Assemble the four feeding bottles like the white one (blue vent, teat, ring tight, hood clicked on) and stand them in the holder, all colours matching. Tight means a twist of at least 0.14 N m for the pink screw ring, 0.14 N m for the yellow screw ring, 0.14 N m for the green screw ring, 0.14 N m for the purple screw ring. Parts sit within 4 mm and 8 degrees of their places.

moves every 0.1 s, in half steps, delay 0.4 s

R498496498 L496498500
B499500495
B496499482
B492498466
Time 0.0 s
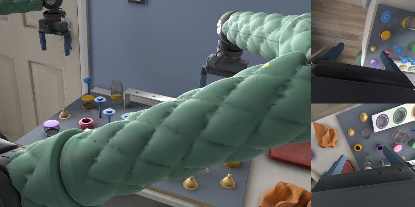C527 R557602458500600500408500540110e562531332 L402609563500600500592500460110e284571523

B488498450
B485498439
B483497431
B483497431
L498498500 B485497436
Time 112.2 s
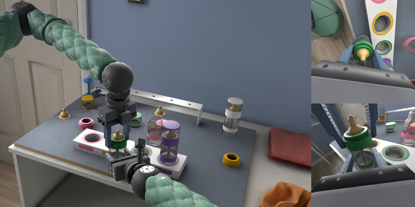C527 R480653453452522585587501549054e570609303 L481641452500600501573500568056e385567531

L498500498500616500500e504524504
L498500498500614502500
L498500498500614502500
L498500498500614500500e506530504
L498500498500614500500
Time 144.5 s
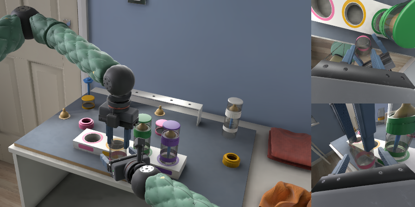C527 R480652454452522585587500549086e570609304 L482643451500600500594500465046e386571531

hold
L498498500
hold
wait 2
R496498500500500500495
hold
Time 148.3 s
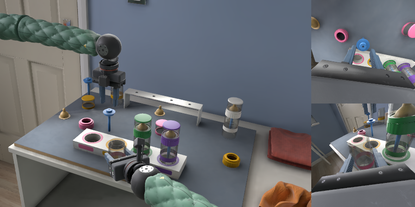C527 R479652454452522585587500549055e570609303 L466637508500600500594500465042e343577538

L498526500
L498518498
L498508498
hold
hold
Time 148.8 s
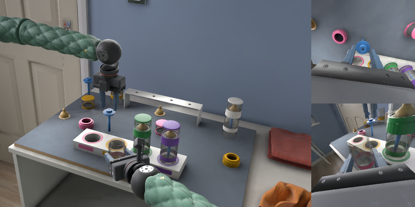C527 R479652454452522585587500549055e570609303 L467642508500600500594500465042e344579538

L498498498500500500477
hold
hold
L500496500
hold
hold
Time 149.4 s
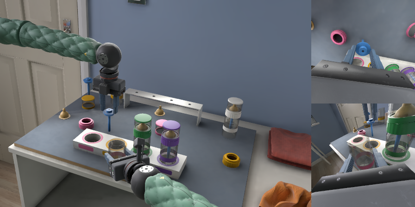C527 R479652454452522585587500549055e570609303 L466644508500600500594500465042e344580538

L498498498500500500496
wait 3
L498476500
L498450498e506478496
L501420486e515464493
L506404470e521462493
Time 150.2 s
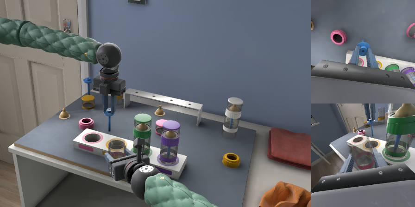C527 R479652454452522585587500549055e570609303 L466644508500600500594500465021e344580538

L514410443e537460493
L520428419e553460492
L523438401e563462490
L525440399e569462487
L523444401e569462485
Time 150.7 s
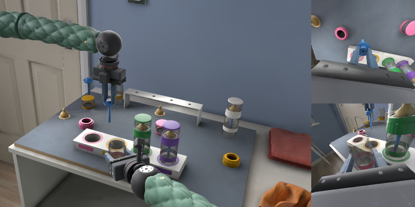C527 R479652454452522585587500549055e570609303 L467633506500600500594500465021e345574537

L523442401e569462483
L523442399e572460479
L523448399e574460475
L523462397e578466473
L521488401e578478475
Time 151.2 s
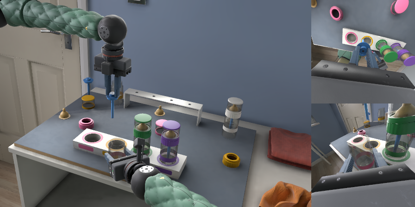C527 R479652454452522585587500549055e570609303 L473614482500600500594500465021e359562534

L515538429e563508488
L507580462e544536503
L499602488e529556512
L496598498e521556513
L496576500e515542509
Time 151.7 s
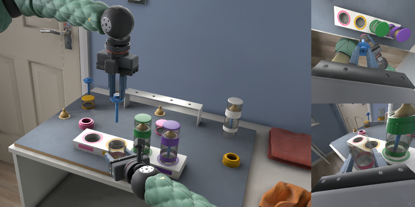C527 R479652454452522585587500549055e570609304 L480604458500600500594500465021e377551527

L498552500e514530505
L496528500e508522505
L496512500e506518504
R498498500 L498504500
hold
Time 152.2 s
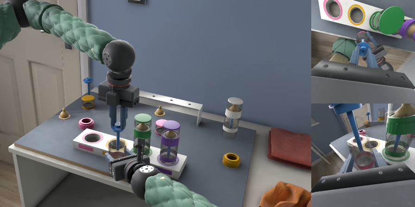C527 R480652454452522585587500549055e570609303 L481627451500600500594500465021e384560529

hold
hold
L496496500
hold
L494496502
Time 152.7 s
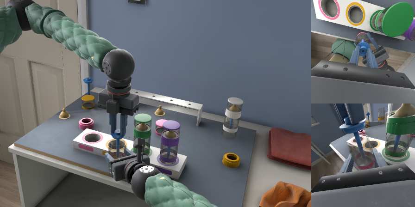C527 R480652454452522585587500549055e570609304 L482631451500600500594500465021e384563530

hold
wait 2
L496512502
L496526502
L496532502
L496528502
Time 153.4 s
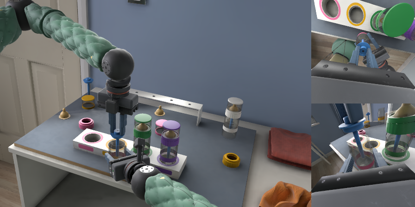C527 R480652454452522585587500549055e570609303 L481631451500600500594500465021e384563530

L496518500
L498508500
L498502500
hold
hold
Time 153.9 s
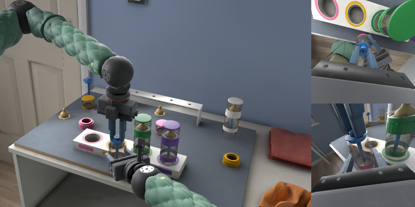C527 R480652454452522585587500549055e570609303 L481637451500600500594500465021e384566531

hold
hold
L498498500
hold
hold
L498498500500500500521
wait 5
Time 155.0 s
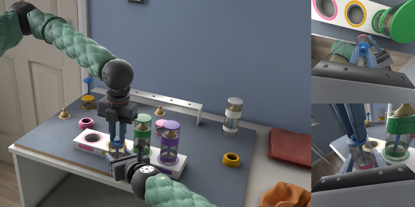C527 R480652454452522585587500549055e570609303 L481639451500600500594500465021e385567531

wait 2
L489484507
L481472521500500500490
L458474549e435498516
L436488578e400510523
L424502591e384524526
L426510591e386532522
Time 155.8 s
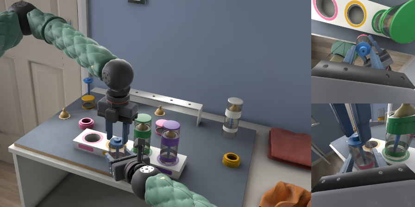C527 R480652454452522585587500549055e570609304 L480638452500600500594500465042e384567531

L428514589e389534516
L428516589e389534510
L426516589e391534504
L426518591e390536500
L426518591e394536495
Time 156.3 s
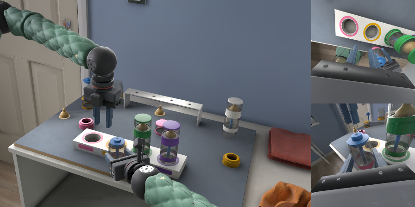C527 R479652454452522585587500549055e570609303 L465636470500600500594500465032e358569536

L426516591e401536489
L426516591e403534485
L428516587e413530482
L428516589e411532480
L428516589e421528476
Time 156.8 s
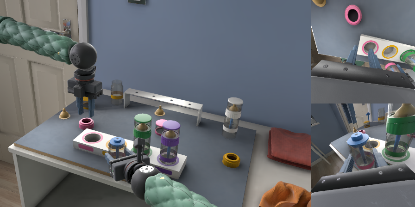C527 R480652454452522585587500549055e570609303 L446641494500600500594500465032e327578536

L432518585
L438518578
L456520555
L472522534
L487518513
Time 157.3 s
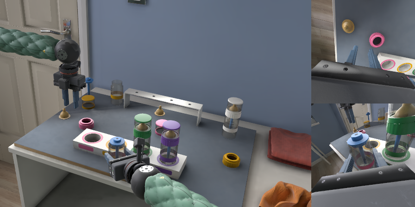C527 R479652454452522585587500549055e570609303 L427646517500600500594500465032e301586530

L496508502
hold
L500498496
hold
hold
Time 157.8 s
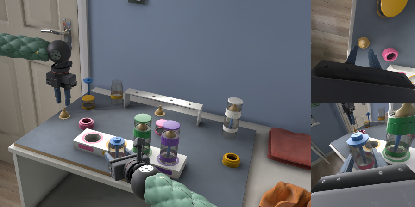C527 R479652454452522585587500549055e570610303 L416652531500600500594500465032e290591526

hold
hold
L502496498
L504496496
hold
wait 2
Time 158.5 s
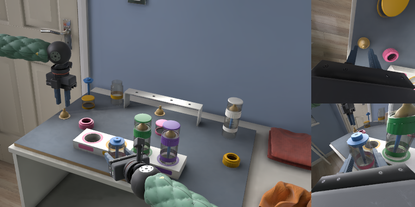C527 R479652454452522585587500549055e570610303 L416653531500600500594500465032e290591526

L502510496
L504524496
L502530496
L500526498e510498505
L500518498e510496505
L500508498e508498505
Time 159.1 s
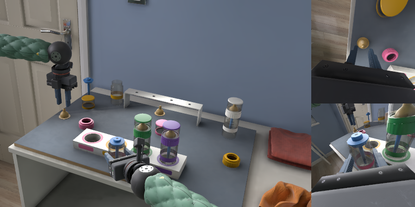C527 R479652454452522585587500549055e570610303 L417653530500600500594500465032e291591526

Le508500505
hold
hold
L500496498500500500477
hold
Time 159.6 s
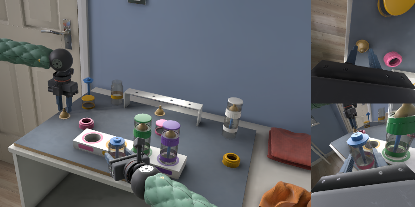C527 R479652454452522585587500549055e570610303 L417660530500600500594500465032e292592526

hold
hold
hold
L500496496500500500497
hold
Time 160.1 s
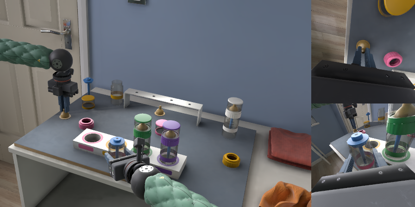C527 R479652454452522585587500549055e570610303 L417660530500600500594500465011e292592526

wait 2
L507484490
L516470477
L535460452
L553458432
L564458420
L566458414e586470528
L564458412e595466525
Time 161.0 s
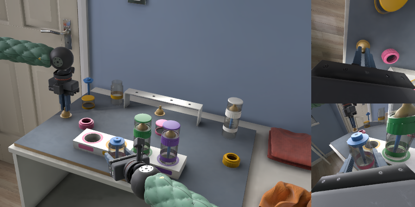C527 R479652454452522585587500549055e570610303 L420656527500600500594500465010e293591527

L564458414e593466522
L562462416e595470519
L564460416e601466515
L564460416e603466511
L564462418e604468507
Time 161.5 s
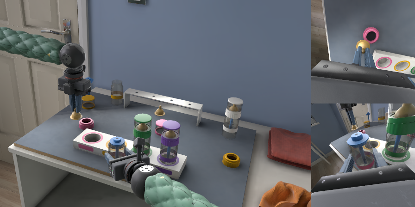C527 R479652454452522585587500549055e570609303 L435647509500600500594500465010e311584533

L564460416e610468502
L562460418e606468497
L562460416e609466492
L564460416e609466488
L562462418e608468481
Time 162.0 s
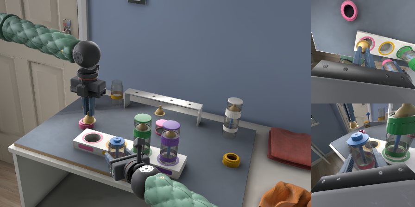C527 R479652454452522585587500549055e570610304 L453637486500600500594500465010e336574536

L562462418
L560466422
L551472431
L536488450e566488480
L520500471
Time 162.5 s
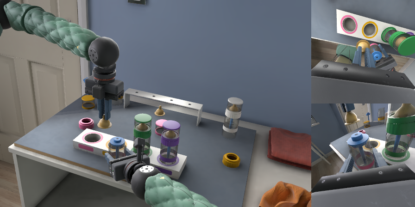C527 R480652454452522585587500549055e570609303 L470627464500600500594500465010e363564534

L507506488
L500506496
L496504500
L496500500
hold
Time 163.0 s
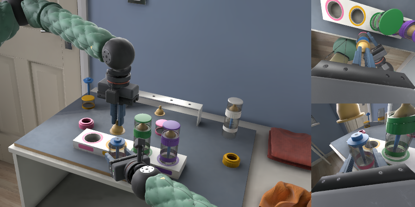C527 R480652454452522585587500549055e570609304 L481624452500600500594500465010e382558529

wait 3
L494498502
hold
L496498502
hold
hold
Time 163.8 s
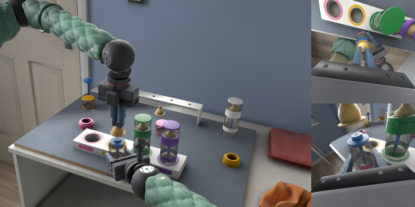C527 R480652454452522585587500549055e570609304 L481625451500600500594500465010e383559529

L496512502
L496526502
L498532502
L498528500
L498520500
L496510500500500500521
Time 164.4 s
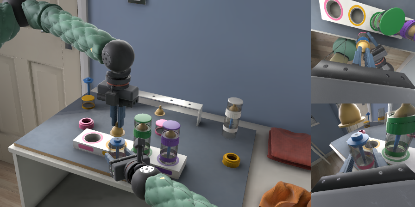C527 R480652454452522585587500549055e570609304 L481626451500600500594500465010e382560529

hold
hold
hold
hold
hold
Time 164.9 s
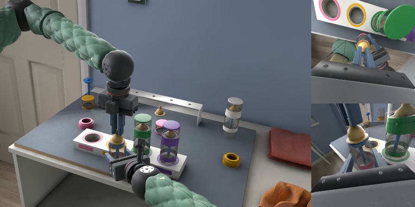C527 R480652454452522585587500549055e570609303 L481632452500600500594500465010e383564530

L498478500
L493460508500498500500e490482497
L475460536500486500500
L457474567500474498540
L446502586500470498540
L443522592500468500540e410528522
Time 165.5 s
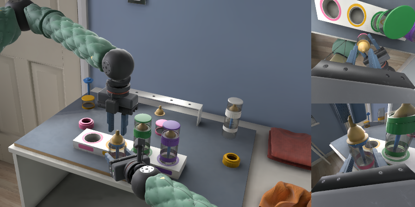C527 R480652454452522585587500549055e570609303 L481630452500600500594500465032e383563530

L443536592500468502525e410532520
L444538588502468500500e413534516
L444540588502468500500e413540514
L446538588500468500500e417538508
L446540590500468500500e421538505
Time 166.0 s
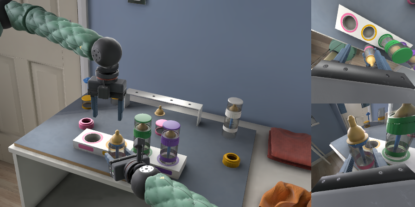C527 R479652454452522585587500549055e570609304 L469629470500600500599500488076e364564534

L446540588500468500500e424538503
L446540586502468500500e426538501
L448540585502470500500e434536497
L453540575500472500500e442532496
L460542563500476500500
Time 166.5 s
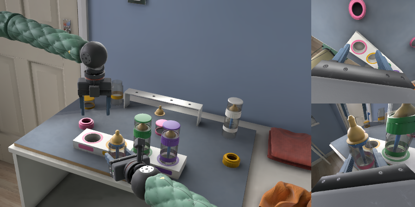C527 R480652454452522585587500549055e570609303 L457639492500600500599500514076e339572536

L475540540502486500500
L489534517502494500500
L498522504
L500512498
hold
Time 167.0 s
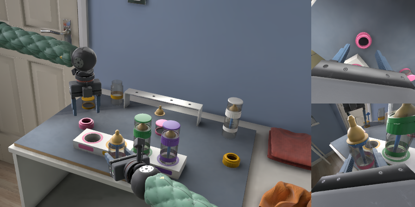C527 R479652454452522585587500549055e570609303 L443652513500600500591500540076e320581535

hold
hold
hold
hold
L502496498
L502496496
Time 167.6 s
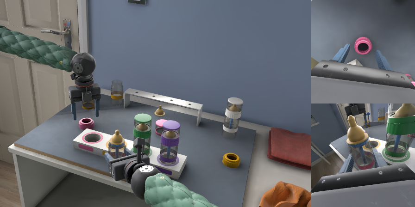C527 R479652454452522585587500549055e570609303 L442657515500600500591500542076e319583535

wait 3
L500514498
L500530498
L500538498
L498534498e518508503
L498522498e514504503
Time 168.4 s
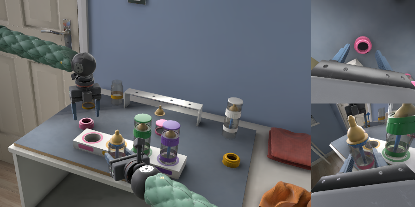C527 R479652454452522585587500549055e570610303 L443656514500600500591500542076e320583535

L500508498
L500502498
hold
hold
L500496498500500500476
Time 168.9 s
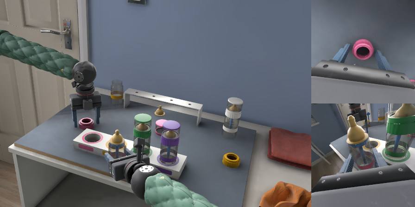C527 R479652454452522585587500549055e570610303 L443665514500600500591500542076e321586536

hold
hold
hold
hold
hold
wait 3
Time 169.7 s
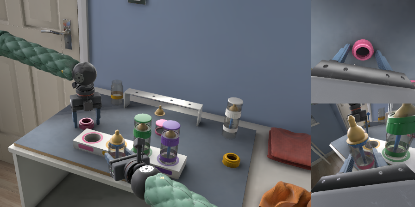C527 R479652454452522585587500549055e570610303 L443665514500600500591500542076e321586536

L498498498500500500495
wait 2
L503480492500494500500
L509460483500484500500
L523440461500464500500
L534434438500444500500e558464504
L544432421500430500500e576458503
L548436413500422500500e580458504
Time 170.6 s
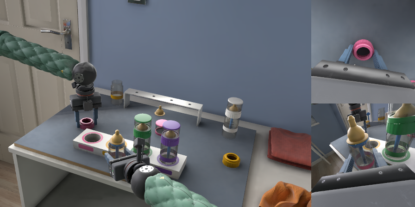C527 R479652454452522585587500549055e570610303 L443665514500600500591500542056e321586536

L550440411500416500500e590456500
L552440409500414500500e594452497
L552442409500414500500e597450491
L551442407498414500500e593448486
L551440407498412500500e594444480
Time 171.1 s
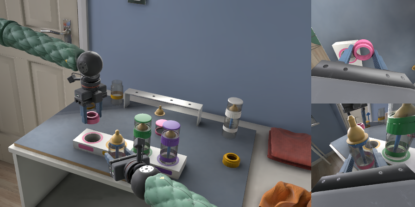C527 R479652454452522585587500549055e570610303 L453649498500600500558500581056e334576537

L550440409500412500500e596442475
L550446411500414500500e594442470
L548456415500420498500e589446466
L541470425500428498500e581454466
L534484438500440500500e568466471
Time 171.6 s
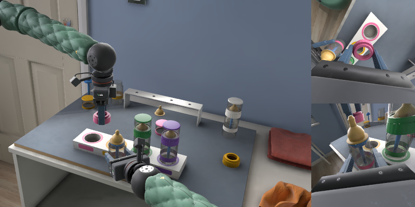C527 R479652454452522585587500549055e570609304 L466634475499600500484500599056e356561534

L523498457498456500500
L512508475498474500500
L503512488500486498500
L498508496
L498502500
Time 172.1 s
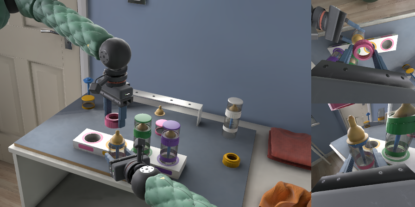C527 R480652454452522585587500549055e570609304 L479625455499600500426499567056e378546525

hold
L498498500
hold
hold
hold
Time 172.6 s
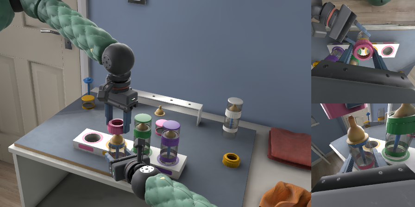C527 R480652454452522585587500549055e570609304 L481627451500600500418500557056e381546524

hold
L494498502
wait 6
L498518502
L498538502
L498548502
